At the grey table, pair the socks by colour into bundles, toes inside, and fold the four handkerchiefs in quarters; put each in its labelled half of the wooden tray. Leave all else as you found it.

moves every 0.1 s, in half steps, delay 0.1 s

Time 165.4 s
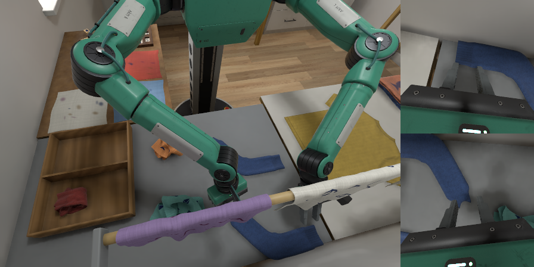C558 R534664276521590462413500451038e447572336 L599669267515577438403500476034e630584374

R533528484495486497500 L503510475
R526526487497488498497 L503510478
R515514493498494499497 L502506489500500500500
hold
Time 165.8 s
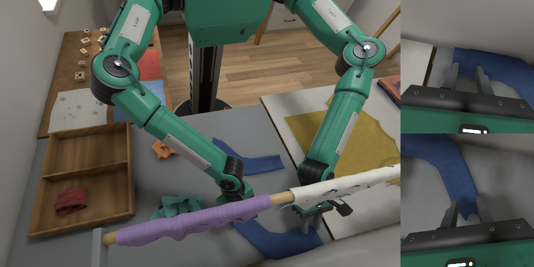C558 R541670272526589463418500443036e454579336 L599672262515577438403500476034e624588372

hold
R499498504 L501496503
hold
hold
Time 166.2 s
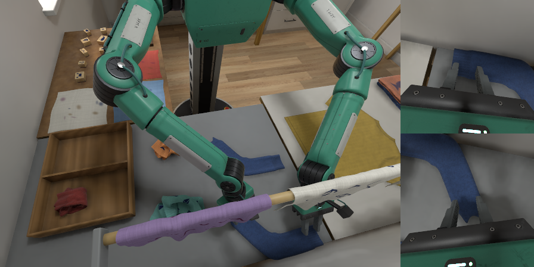C558 R542671272527589463419500442035e455580336 L599672261515577438403500476034e623589372

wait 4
R499496502
hold
R499498502
hold
hold
R505510503500496500500 L501508496
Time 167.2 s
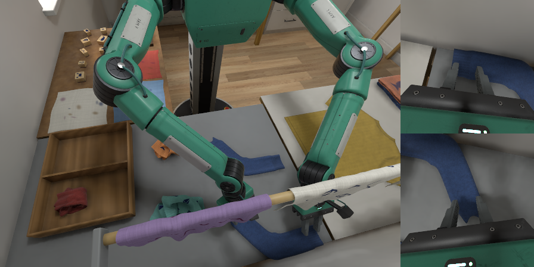C558 R542672272527589463419500442035e455580336 L599672260515577438403500476034e623589372

R509522504500494500500 L501516488
R508524503 L500518490
R506518502498498499500 L500514493
R504514505 L499510497
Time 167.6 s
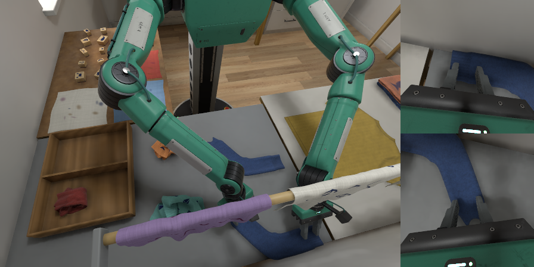C558 R543676272528589464420501439035e456582336 L600676258515577438403500476034e619592371

R501512506499498502500 L499508502
R501508503 L499504502
R502506501500500500500 L501504503
L501506503
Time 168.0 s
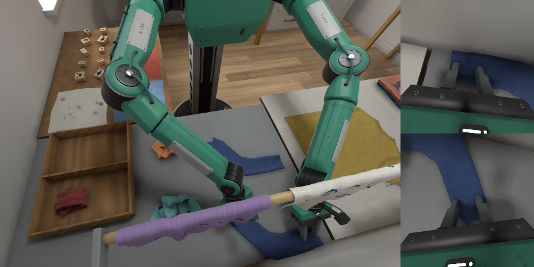C558 R543679272529588463421500438035e457584336 L600677257515577438403500476034e617594371

hold
hold
R501502503500500500495 L501504503502500501494
hold
R499502502500500500495
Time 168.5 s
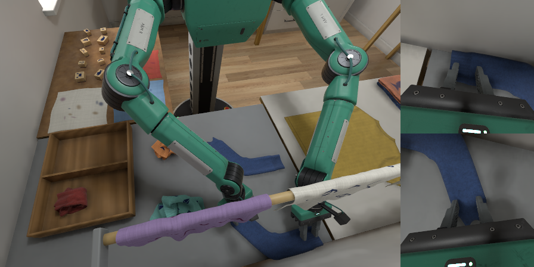C558 R544679272529588463421500439035e458585336 L600677257515577438403500476033e617594371

R499502502
R499502502500500500493 L499504504500500500494
hold
hold
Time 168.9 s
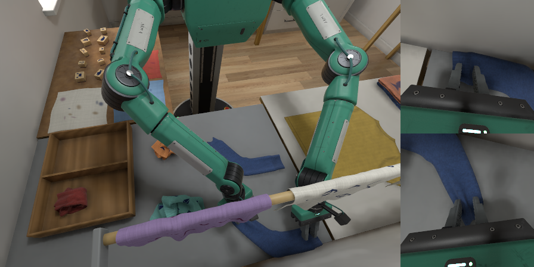C558 R544679272529588463421501439023e457585336 L600677257515577438403500476022e617594371

hold
R499502502501500503494 L499504504502500501494
hold
R501502503500500500500
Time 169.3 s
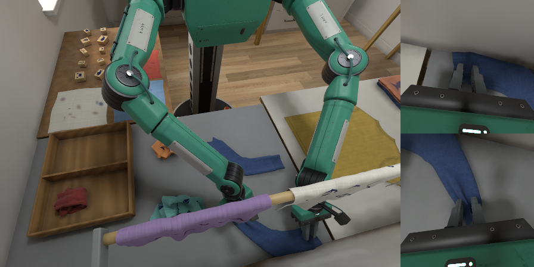C558 R544679272529588463421500439017e458585336 L600677257515577438403500476017e617594371

hold
R499502502500500500494 L501504503500500500494
hold
hold
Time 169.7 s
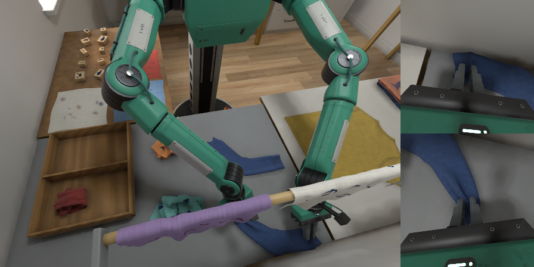C558 R544679272529588463421500439011e457585336 L600677257515577437403500476011e617595371

hold
R499502502500500500496 L501504506500500500497
Re511500498 L501504506501500498504
hold
L499504504502500501500
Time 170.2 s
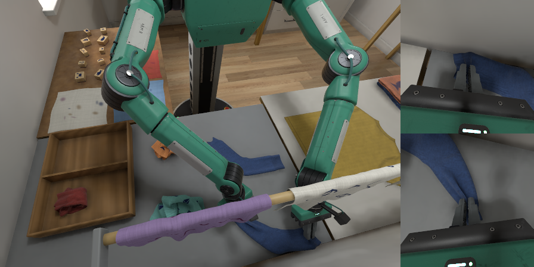C558 R544679272529588463421501439005e458584336 L600677257515576437403500476006e617594371

hold
R499502502501500503495 L501504506500500500490
hold
R501502503500500500500
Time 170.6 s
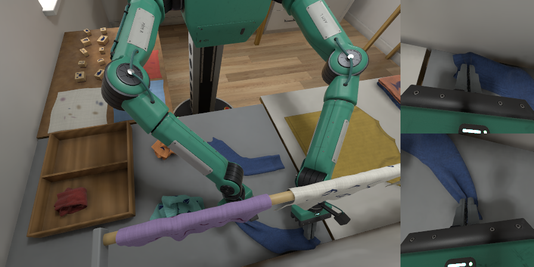C558 R544679272529588463421500439003e458584336 L600677257515576437403500476003e617594371

hold
hold
hold
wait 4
R499492509 L499496512
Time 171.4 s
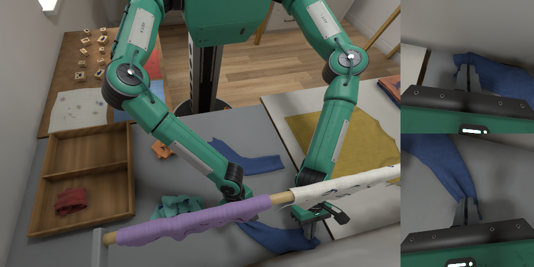C558 R544679272529588463421500439003e458584336 L600677257515576437403500476003e617594371

R498484518 L498488518
R496478524 L496478524
R495476528 L495474528
R496476531 L494474530
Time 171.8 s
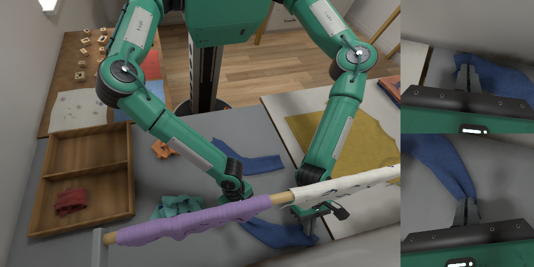C558 R543676275529588463421500439003e456581336 L599675260515577438403500476003e621591372

R493478534 L493476534
R489474541 L490474539
R486472549 L488472545
R483470556 L484470552
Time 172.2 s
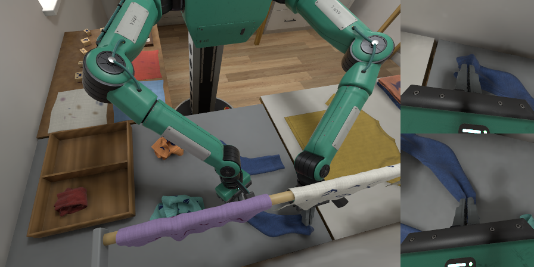C558 R541670283529588463421500439003e450576336 L597669268515577438403500476003e628585374

R482472561 L481470555e526466511
R481476562 L480472557e522474508
R480478561 L478478557e520484509
R481484560 L481484555e519484511
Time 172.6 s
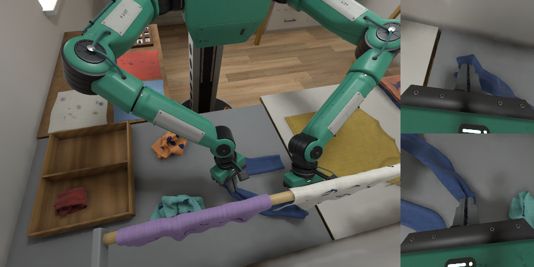C558 R537665294529588463421500439003e442571338 L593664279515577438403500476003e635578377

R483488556 L484488552
R484494555 L483494549
R485498553 L482498548
R485496550 L483494546
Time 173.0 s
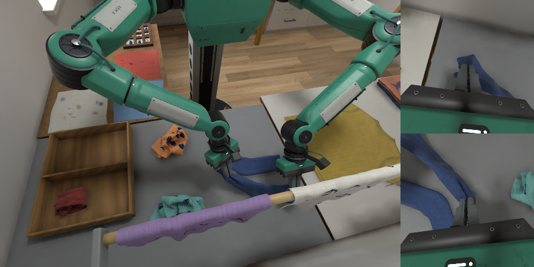C558 R532663308529588463421500439003e435570340 L588662291515577438403500476003e640575379

R487496551 L484494547
R485496550 L484496547
R485496550 L483498546
R486498549 L484498545
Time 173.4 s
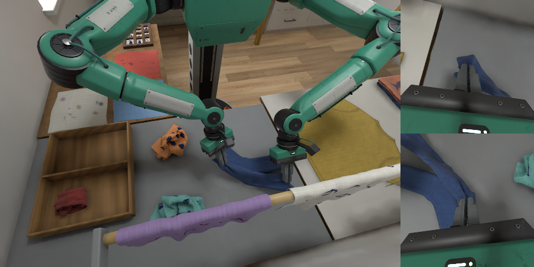C558 R528662319529588463421500439003e430570341 L584661301515577438403500476003e642574381

R487500544 L486498541
R492500529 L490498525
hold
hold
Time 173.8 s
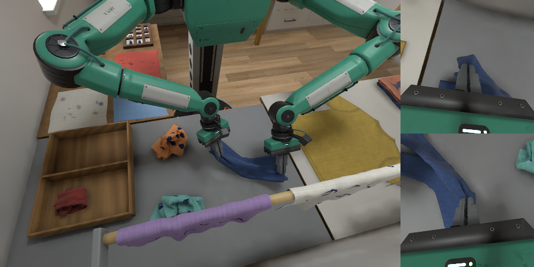C558 R526662326529588463421500439003e426572343 L581661308515577438403500476003e644574382

R500498500
L501498503
hold
hold
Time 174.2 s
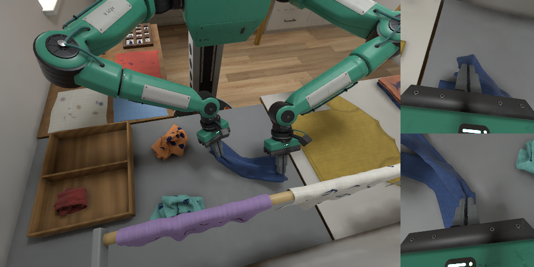C558 R526662326528588463421500439003e426572343 L581661308515577438403500476003e643574381

R501506506 L502506504
R502516508e508506496 L503514507
R502518511 L502516511
R501516513 L504516515
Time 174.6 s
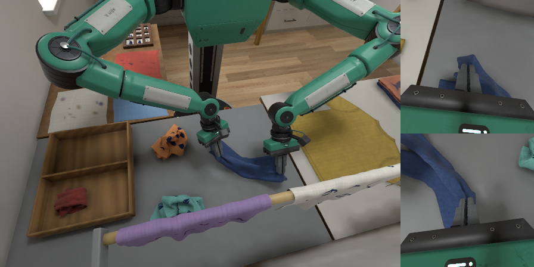C558 R526664327529588463421500439003e427572342 L581663309515577438403500476003e644576382

R502516518 L506514519
R502516521 L509516523
R503516524 L510516524
R505516525 L510514524
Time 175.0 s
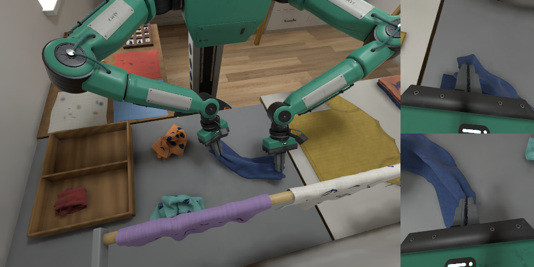C558 R526668331529588463421500439003e428576342 L583667313515577438403500476003e645578383

R504514527 L506514526
R504514527 L504516527
R502516528 L502516528e505506503
R503516531 L502514528
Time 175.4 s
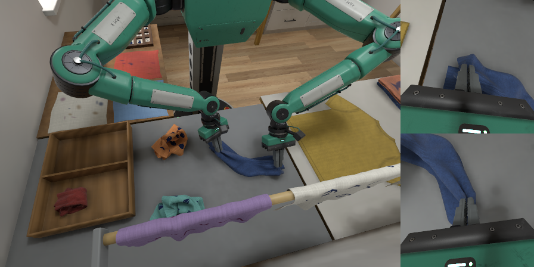C558 R527672336528588463421500439003e429580342 L584671318515577438403500476003e647581385

R504514529 L502514528
R505514528 L501514527
R504512522 L500512522
R503510517 L497510515
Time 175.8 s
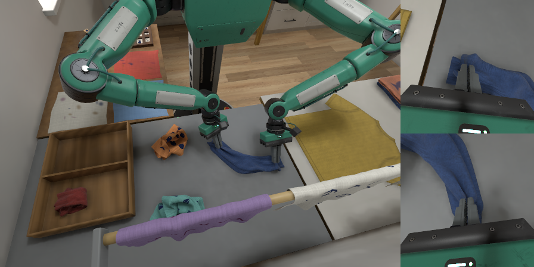C558 R528675342528588463421500439003e431584342 L584674324515577438403500476003e649582386

R501508513 L495508511
R500506507 L493506507
R499502504
hold
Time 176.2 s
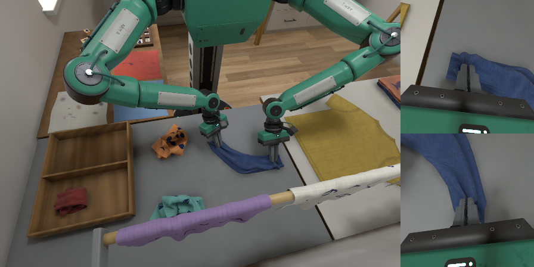C558 R528677344528588463421500439003e432587342 L583676326515577438403500476003e648584386

hold
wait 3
R500500500
hold
hold
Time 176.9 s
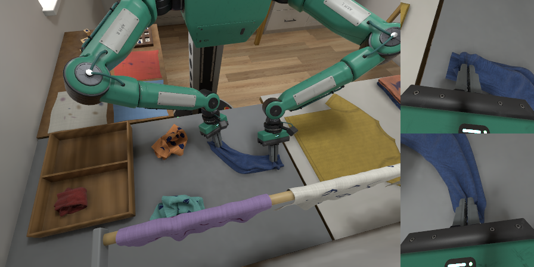C558 R528677344528588463421500439003e432587342 L583676326515577438403500476003e648584386

hold
R499502502 L501502503
R499506502500500500510 L501504503500500500510
L499504502
hold
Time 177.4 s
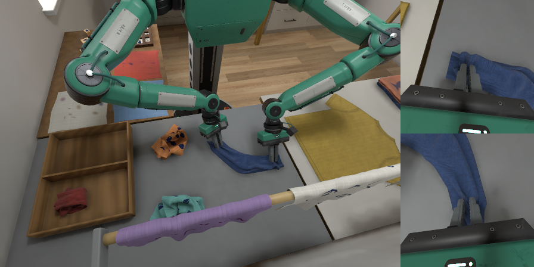C558 R528678344529588463421500439013e432587342 L583677326515577438403500476013e648585386

hold
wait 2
R499502502500500500511 L502498501500500500511
hold
R501502503
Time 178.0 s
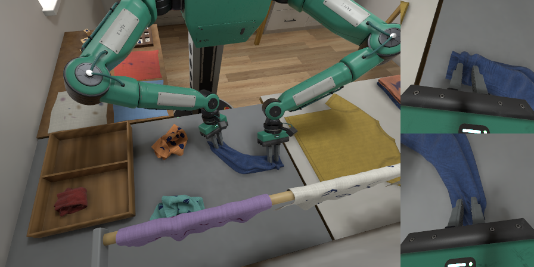C558 R528678344529588463421500439023e432587342 L583677326515577438403500476024e648585386

L499498502
R501502503502500501514 L499498502500500500512
hold
R499500502500500500508 L502496501500500500503
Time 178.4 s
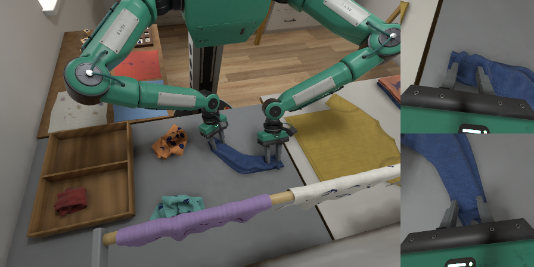C558 R528678344528589463421500439037e432587342 L583677326515577438403500476036e648585386

R499494502 L502488501
R501486503500500500505 L501480503
R502474501 L502470504
R502468501 L505464503
